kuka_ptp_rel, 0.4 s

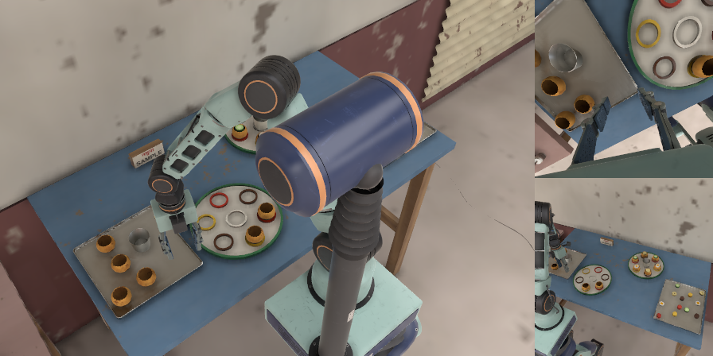R joints -6 29 26 119 -21 37 64, 397 197 90, -1 0 -100, -30 -95 1, 62. Torso joints 380. Base. Camera -346 497 1217, 52 -41 -75, -63 -78 -1

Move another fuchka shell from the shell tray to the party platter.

PTP_REL {A1 -12.02, A2 7.02, A3 -3.40, A4 -13.01, A5 1.08, A6 5.36, A7 13.33}
